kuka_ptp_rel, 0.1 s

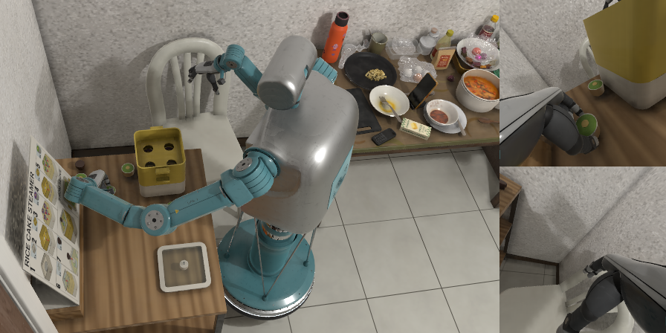R joints 29 13 -13 126 9 -108 19, 480 -201 132, 0 0 -100, 100 0 0, 96, tips 15 -12 123, 21 106 124, 4 106 125. L joints 56 41 -38 53 93 -78 -52, 542 328 32, -26 -18 -95, -62 78 2, 24, tips 15 -19 124, 15 -72 125, 6 -44 68. Torso joints 292. Base. Camera -186 1049 1624, 18 -55 -81, -88 -46 12

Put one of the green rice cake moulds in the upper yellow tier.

R: PTP_REL {A1 0.01, A2 0.00, A3 0.01, A4 -0.06, A5 0.01, A6 0.03, A7 -0.01}
L: PTP_REL {A1 1.36, A2 0.64, A3 0.19, A4 1.52, A5 0.12, A6 -2.06, A7 1.25}
L: GRIP(8.8)
L: SET_middle({middle_x 0.0, middle_y 0.0, middle_z -1.0})
